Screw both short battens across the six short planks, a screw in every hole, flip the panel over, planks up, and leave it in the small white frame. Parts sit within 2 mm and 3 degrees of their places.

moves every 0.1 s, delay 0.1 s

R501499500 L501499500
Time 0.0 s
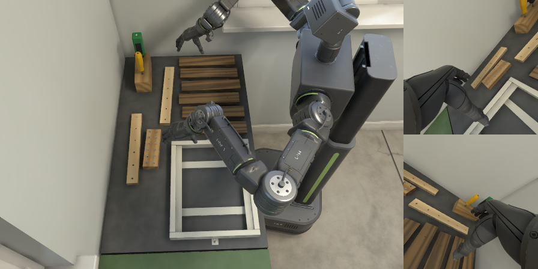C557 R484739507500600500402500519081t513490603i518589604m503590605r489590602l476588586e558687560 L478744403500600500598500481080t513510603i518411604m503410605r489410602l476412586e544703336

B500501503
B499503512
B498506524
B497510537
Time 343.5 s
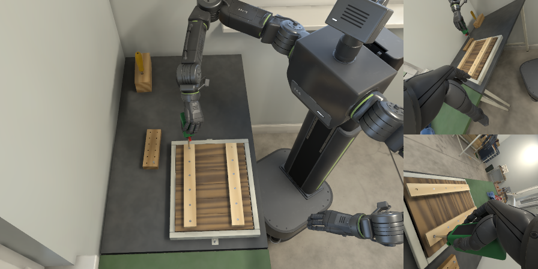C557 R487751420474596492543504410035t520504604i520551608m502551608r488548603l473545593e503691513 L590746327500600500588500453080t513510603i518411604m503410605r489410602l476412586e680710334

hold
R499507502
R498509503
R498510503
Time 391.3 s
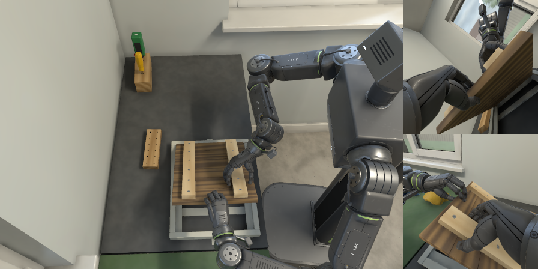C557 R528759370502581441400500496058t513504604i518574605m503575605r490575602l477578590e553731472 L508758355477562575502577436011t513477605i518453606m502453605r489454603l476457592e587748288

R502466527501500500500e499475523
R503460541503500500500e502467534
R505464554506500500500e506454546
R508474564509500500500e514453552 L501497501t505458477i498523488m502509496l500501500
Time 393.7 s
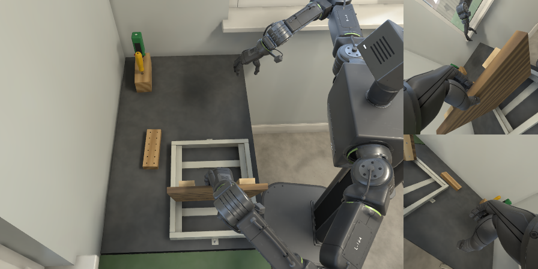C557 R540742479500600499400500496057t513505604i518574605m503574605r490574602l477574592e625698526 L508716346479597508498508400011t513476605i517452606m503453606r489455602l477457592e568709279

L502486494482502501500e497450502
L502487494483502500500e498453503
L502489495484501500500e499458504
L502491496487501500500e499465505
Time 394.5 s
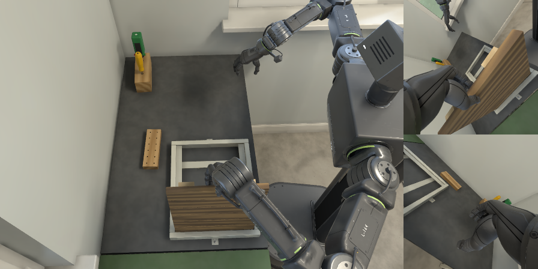C557 R540742479500600500400500496057t513505604i518574605m503574605r490574602l477574592e625698526 L508713344478595479495478403011t514476605i518451607m504452605r489455602l478458592e566686281

L501502535488500500500e478471526
L501504539487500500500e477466532
L501505540486500500500e476464537
L501506539486499500500e478464540
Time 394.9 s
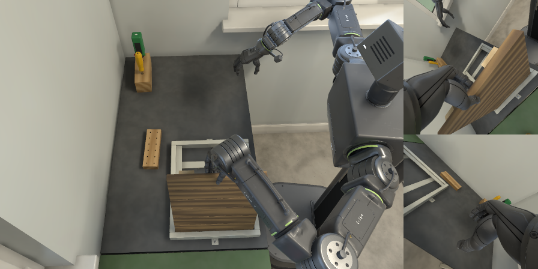C557 R540743479500600500400500496057t513505604i518574605m503574605r490574602l477574592e625698526 L508714354479592468494466406011t514476605i518451606m504453605r489455602l478458592e560678288

L501506534488499500500e482467539
L501505527490499500500e487472534
L501503517e492480524
Le496489513
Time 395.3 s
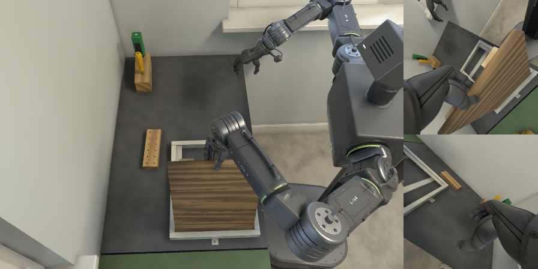C557 R540743480500600500400500496057t513505604i518574605m503574605r490574602l477574592e625699526 L507716365479588457495455411011t514476605i518451606m504452605r489455602l478458592e554667300

hold
hold
hold
Lt501460477m500509496
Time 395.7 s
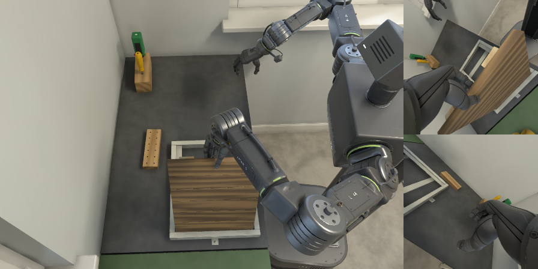C557 R540743480500600500400500496057t513505604i518574605m503574605r490574602l477574592e625698526 L507716366479587456495454411011t514476605i518451607m503452605r489455602l478458592e553665303

L502499499499500500500
hold
R501499498
hold
hold
R502499498
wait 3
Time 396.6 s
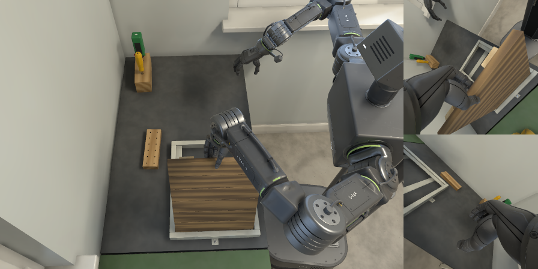C557 R540743479500600500400500496057t513505604i518574605m503574605r490574602l477574592e625698526 L507716366479587456494454412011t514476605i518451607m503452605r489455602l478458592e553665303

R501499499 Lt498476490i499509497m500501500r500501500l498493501
Lt497517500i500501500m500501500r500501500l498486502
Lt496528500i500501500m500501500r500501500l498485502
Lt496531498l499484501
L501501498500500500500t497527496l498488500
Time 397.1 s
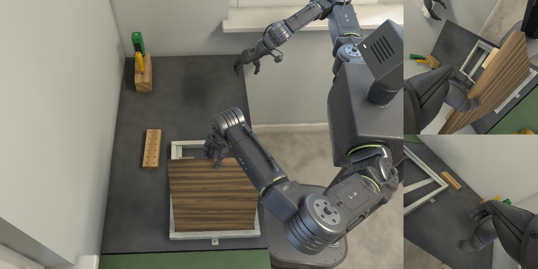C557 R541743479500600500400500496057t513505604i518574605m503574605r490574602l477574592e625698526 L508716366479587455495453412024t511488605i518451607m503452606r489455602l475446594e553665303

Lt497519494
Lt498510497
Lt499505498
hold
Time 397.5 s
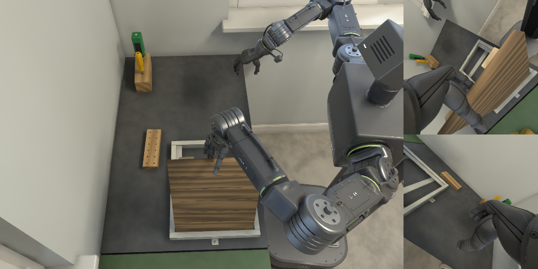C557 R540743479500600500400500496057t513505604i518574605m503574605r490574602l477574592e625698526 L508717366479587455495453412053t507517600i518450607m503452606r489455602l473434594e553665303

Lt500503499
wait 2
L501505514500496501500t500503498e496491514
L500510530500493502500e490488527
L500516546500492502500t500499500e482489540
L499520556500494502500t500497502e478494547
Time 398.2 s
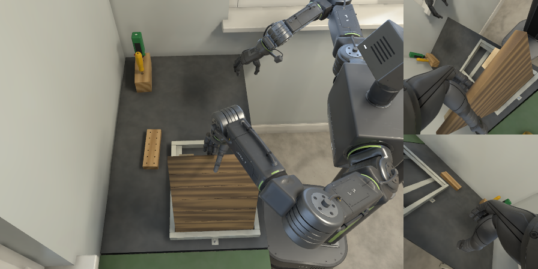C557 R541742479500600500400500496057t513505604i518574605m503574605r490574602l477574592e625698526 L507718371480587454499453412055t507519599i518451607m503452606r489455602l473434594e552663306

L499525559t500496502e476499551
L499529559t500499501e476504553
L500532557t500501499m500500499e478509553
L501536555t500502499e479514553
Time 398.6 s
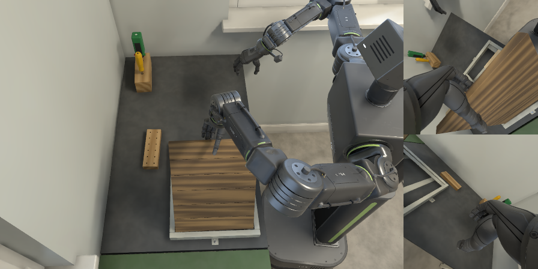C557 R540743479500600500400500496057t513505604i518574605m503574605r490574602l477574592e625698526 L507726389481586453503452412053t507517600i518451607m502452606r488452603l473434594e545662321

L501540552t500502499e481519552
L500543549501499500500m500501500r501504498e483523550
L500547545501499499500m500501500e484529549
L500551540501498497500t500499500m500501500e486534546
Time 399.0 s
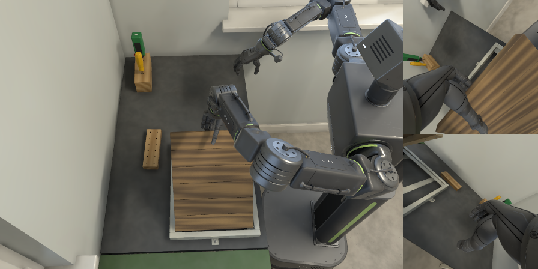C557 R540743479500600500400500496057t513505604i518574605m503574605r490574602l477574592e625698526 L506739405482586453503452412055t507519599i518451607m502451606r488451604l473434594e539667337

L500555535501497495500e488538542
L500558531501496494500t500499501
L500559527502496493500t500498501m500502499
L499559523501496494500t500499501
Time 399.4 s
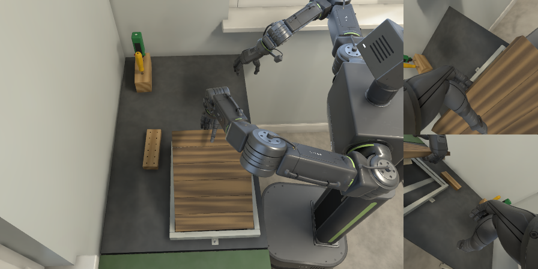C557 R540743479500600500400500496057t513505604i518574605m503574605r490574602l477574592e625698526 L506756417489587452503452412055t507518600i518450607m502451606r488451604l473434594e534678351

L500553518501497495500t500502499
L500543513501497496500m500501500r501504498e499542520
L501527508i500503499e500531509
Lt500500499e500518505
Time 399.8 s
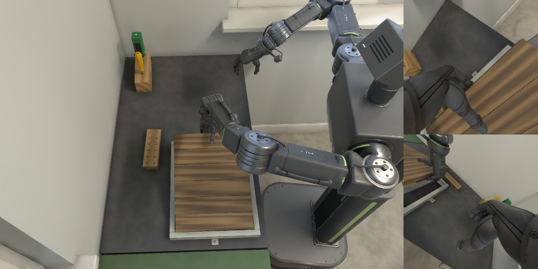C557 R540743479500600500400500496057t513505604i518574605m503574605r490574602l477574592e625698526 L506773423496588452503452412056t507519599i518449607m502452606r488451603l473434594e533692359

Lt500499500
L501499499t500498501
Lt500496502
Lt500497502
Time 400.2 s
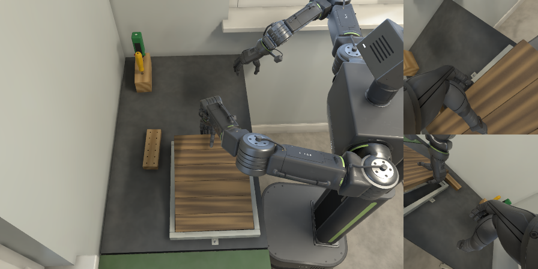C557 R540743479500600500400500496057t513505604i518574605m503574605r490574602l477574592e625698526 L506775424497588453503453412054t507518599i519449607m502452606r488451603l473434594e533697360

L501499499t500499501
L501507501501500500500t500502499e500512502
L501515503501499499500t500503498r500503499e501522505
L501522504500499498500e503532505
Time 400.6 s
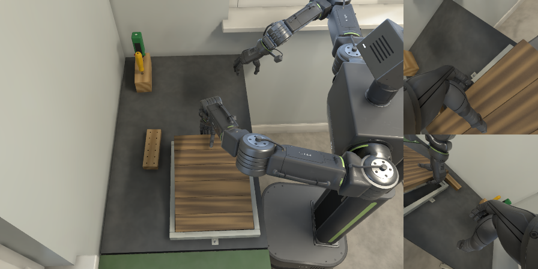C557 R540743479500600500400500496057t513505604i518574605m503574605r490574602l477574592e625698526 L506777424497588453503453412053t507517600i519449607m502452606r488451603l473434594e533697360

L501525505500499498500t500499500e504535509
L501527505t500497502e506536508
L502527505501499499500t501497502r501503499e507535508
L502525505502499499500t500499501e508533506
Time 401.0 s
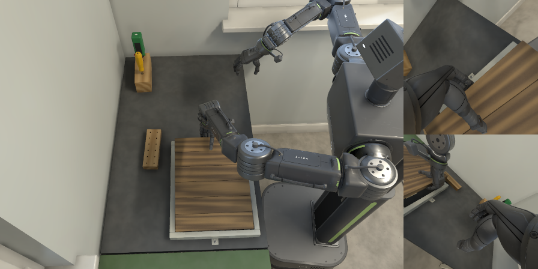C557 R540743479500600500400500496057t513505604i518574605m503574605r490574602l477574592e625698526 L506785426500588453503453412053t507517600i519449607m502452606r488451603l473434594e534707362

L502521504503499499500t500502499e507529505
L502514503505499499500t500503498e505523498
L501508501507499500500t500503498e502517491
L501503500509500501500t500501500e500513485
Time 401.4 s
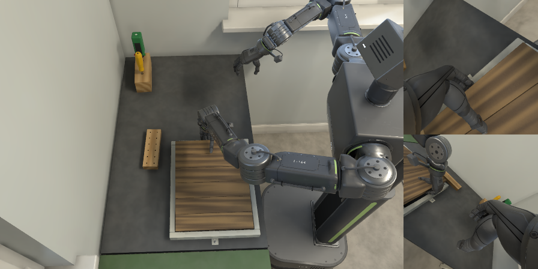C557 R540743479500600500400500496057t513505604i518574605m503574605r490574602l477574592e625698526 L506792427502589455503455411054t507518599i519449607m502452606r488450604l473434594e536717364

L501500499510500501500t500498501
L501499498510500501500
L501498498510500501500t500501500
L501498499510500501500t500501500
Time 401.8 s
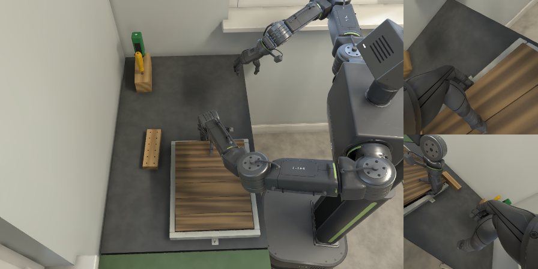C557 R540743479500600500400500496057t513505604i518574605m503574605r490574602l477574592e625698526 L506793428501593464503464407053t507517600i519450607m502452606r488450604l473434594e536720359

L501498499510500501500
L501499499510500501500t500502498
L501499499510500501500
L501499499510500501500t500497501
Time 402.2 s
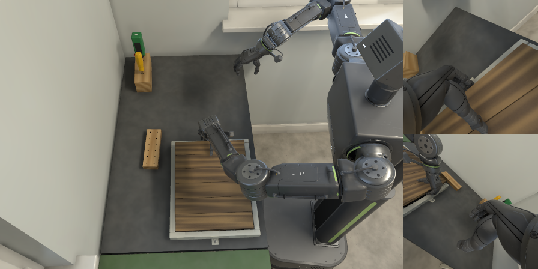C557 R540743479500600500400500496057t513505604i518574605m503574605r490574602l477574592e625698526 L506793428501597474503474403055t507519599i519450607m502452606r488450604l473434594e535722353

L501498499510500500500t498487505m501501499
Lt497487505m501502499
L501498498505500500500t498491503i500501500m501504498r500503499
Lt498496501m500502499r500503499
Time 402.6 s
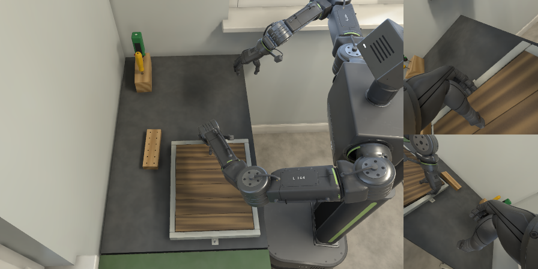C557 R541742479500600500400500496057t513505604i518574605m503574605r490574602l477574592e625698526 L506793429501599483503483401045t505509603i519451607m503451606r489453603l473434594e536724349

hold
hold
hold
L501492501i499500500
L501482504i500499500m500500501r500499500
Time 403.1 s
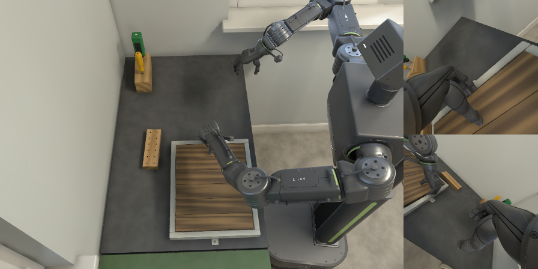C557 R540743479500600500400500496057t513505604i518574605m503574605r490574602l477574592e625698526 L506793429500599485503485401042t503507603i519451607m503452605r489454602l473434594e536725348

L501465502t500502500m500499500l500499500
L502451497t504505499i500492499m500490500r500492500l501494499
L505442485501499500500t506504500i500484499m500482500r500483500l501488497
L508439473501498500500t507503500i499476499m500471500r500471500l500485495
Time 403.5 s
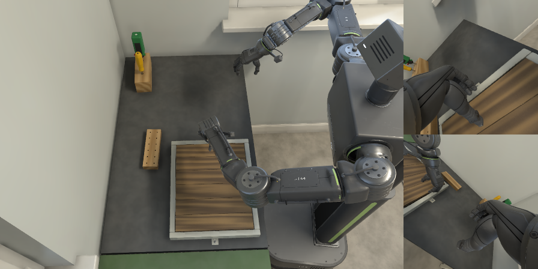C557 R540743479500600500400500496057t513505604i518574605m503574605r490574602l477574592e625698526 L506785429500599485503485401047t504508603i518449607m503449606r489452602l473431593e534721347

L513445459502496500500i500470499m501475501r501471501l502488495e497470449
L516453448502495500500t503500500i500477498m501478499r501475500l503492496e503472439
L520465439503495500500i500487498m501487499r501486499l502494497e511479430
L522475433503495500500r500493499e518485428
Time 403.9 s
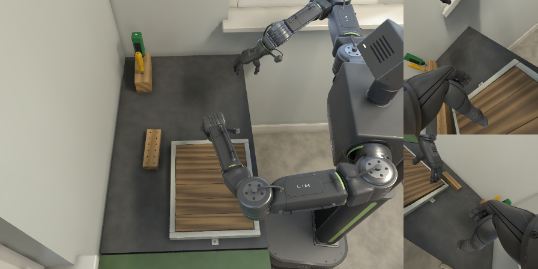C557 R540743479500600499400500496057t513505604i518574605m503574605r490574602l477574592e625698526 L510766417500599487507487401080t512511603i518413605m503415606r489415603l476415587e534709327

L523483430503494500500t501500500r500497499
L524486428503494500500
L524488428503494500500
L524488428504494499500
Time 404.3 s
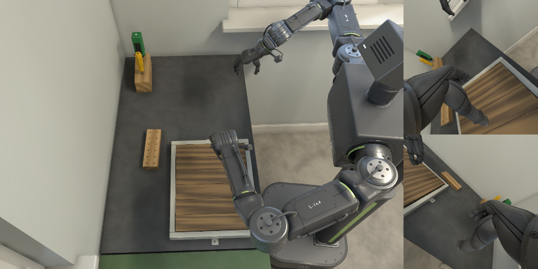C557 R540743479500600499400500496057t513505604i518574605m503574605r490574602l477574592e625699526 L515761399500600490513490401080t512511603i518411604m504411606r489410602l476413586e540707310

L524489428504494499500
L524489428503494500500
L524489428503494500500
L524489428503494500500
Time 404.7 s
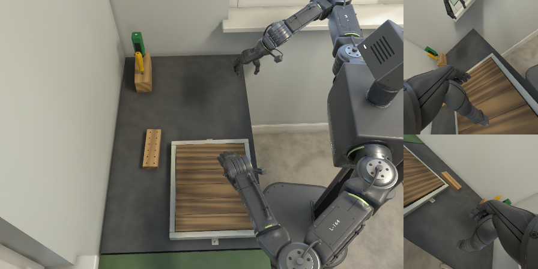C557 R540742479500600500400500496057t513505604i518574605m503574605r490574602l477574592e625699526 L522757377500600495519495402080t513511603i518411604m504411606r489410602l476413586e555706289

L523489430503494500500
L523489433503494500500
L519491443503495500500
L515493455502496499500
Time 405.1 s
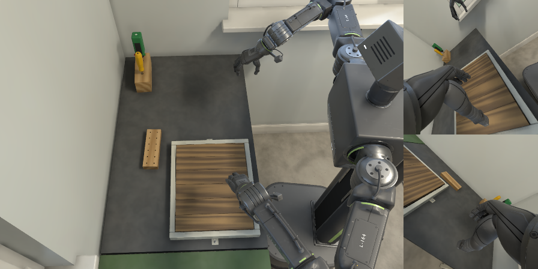C557 R541742479500600500400500496057t513505604i518574605m503574605r490574602l477574592e625699526 L530753353499600499526499404080t513511603i518411604m504411606r489410602l476413586e583702272

L510496472
hold
L502499494500499500500
hold
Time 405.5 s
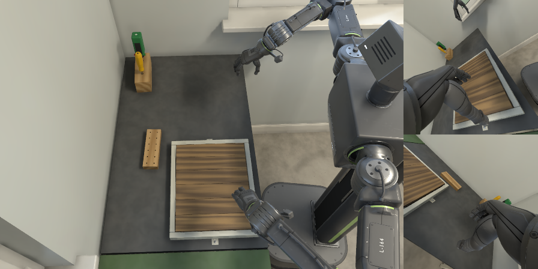C557 R541742479500600500400500496057t513505604i518574605m503574605r490574602l477574592e624699526 L533752344500600501529501404080t513511603i518411604m504411606r489410602l476413586e590701269

hold
hold
hold
hold
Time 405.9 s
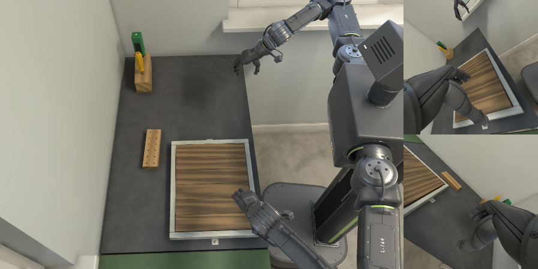C557 R541742479500600500400500496057t513505604i518574605m503574605r490574602l477574592e624699526 L533752344500600501529501404080t513511603i518411604m504411606r489410602l476413586e591701269

L500500500
L500500499
hold
hold
L501500499
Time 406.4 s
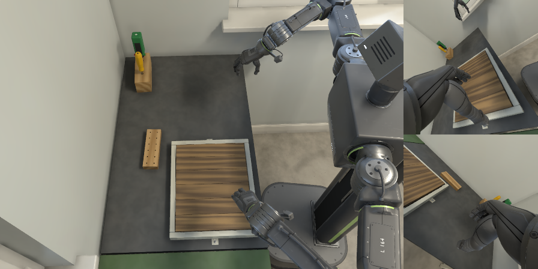C557 R540742479500600500400500496057t513505604i518574605m503574605r490574602l477574592e624699526 L533752344500600501529501404080t513511603i518411604m504411606r489410602l476413586e590701269

hold
hold
hold
hold
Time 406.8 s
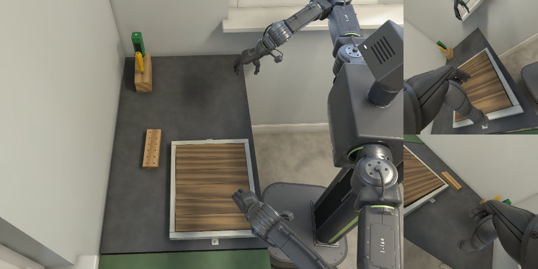C557 R540742479500600500400500496057t513505604i518574605m503574605r490574602l477574592e624699526 L533752343500600501529501404080t513511603i518411604m504411606r489410602l476413586e591701269

hold
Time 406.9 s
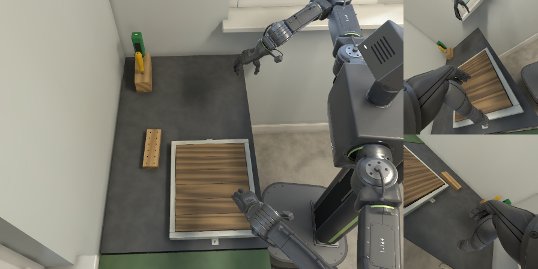C557 R540742479500600500400500496057t513505604i518574605m503574605r490574602l477574592e624699526 L533752343500600501529501404080t513511603i518411604m504411606r489410602l476413586e591701269

hold
hold
hold
hold
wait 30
done
